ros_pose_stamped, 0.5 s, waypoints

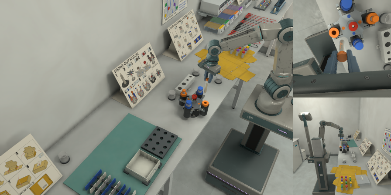R 257 -355 1090, 0 0 -100, -26 -97 0, 20. Base. Camera 1440 39 2083, -59 -42 -69, -57 82 -1
pose: {position: {x: 0.2570, y: -0.3554, z: 1.0899}, orientation: {x: 0.992, y: -0.129, z: 0.001, w: 0.002}}
gripper: {position: 0.0201}
base: {forward: 0.0000, left: 0.0000, turn_left: 0.000}

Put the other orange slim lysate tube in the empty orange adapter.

pose: {position: {x: 0.2846, y: -0.3315, z: 1.0628}, orientation: {x: 0.996, y: -0.088, z: 0.001, w: 0.002}}
gripper: {position: 0.0173}
